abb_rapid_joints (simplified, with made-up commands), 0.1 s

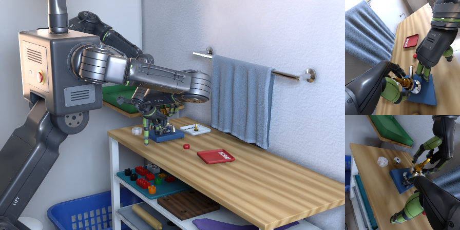R joints 75 27 -110 120 -158 64 -96, 389 7 35, 6 4 -100, 86 50 7, 92, tips 15 -7 124, 24 101 125, 6 100 125, -10 40 66, -21 39 60. L joints 104 32 -126 99 106 -24 -12, 487 62 106, 1 1 -100, -40 92 0, 40, tips 15 -19 124, 24 -74 125, 6 -74 125, -10 -40 66, -22 -39 60. Torso joints 383. Base. Camera -692 -1605 681, 57 78 -28, 81 -59 0
T_ROB_R: MoveAbsJ [74.9,26.9,-109.9,119.8,-158.4,64.2,-95.7], v10, fine, tool0;
T_ROB_R: g_MoveTo 92.2;
T_ROB_R: Set_thumb [15.3,-6.8,124.1];
T_ROB_R: Set_index [24.1,100.6,125.3];
T_ROB_R: Set_middle [6.1,100.2,125.2];
T_ROB_R: Set_ring [-9.9,39.7,66.1];
T_ROB_R: Set_little [-21.3,39.0,59.9];
T_ROB_L: MoveAbsJ [103.6,32.3,-125.9,98.6,106.1,-23.9,-12.5], v10, fine, tool0;
T_ROB_L: g_MoveTo 39.6;
T_ROB_L: Set_thumb [14.6,-19.3,124.0];
T_ROB_L: Set_index [23.6,-73.7,125.2];
T_ROB_L: Set_middle [5.9,-74.1,125.2];
T_ROB_L: Set_ring [-9.8,-40.4,65.7];
T_ROB_L: Set_little [-21.5,-38.7,59.9];
Set_torso [383.0];
Set_base [0.0,0.0,0.0];

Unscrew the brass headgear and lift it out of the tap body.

T_ROB_R: MoveAbsJ [75.1,26.8,-110.0,119.2,-156.6,63.8,-96.2], v50, fine, tool0;
T_ROB_R: g_MoveTo 90.2;
T_ROB_R: Set_thumb [15.3,-6.9,124.1];
T_ROB_R: Set_middle [6.3,96.1,126.4];
T_ROB_R: Set_ring [-10.2,39.8,66.4];
T_ROB_R: Set_little [-20.6,39.2,59.9];
T_ROB_L: MoveAbsJ [97.2,34.7,-116.5,95.2,111.0,-32.7,-27.8], v400, fine, tool0;
T_ROB_L: Set_thumb [14.7,-19.3,124.0];
T_ROB_L: Set_middle [5.8,-74.2,125.2];
T_ROB_L: Set_ring [-9.8,-40.4,65.5];
T_ROB_L: Set_little [-21.1,-39.2,59.6];
Set_torso [381.4];
Set_base [0.0,0.1,0.0];
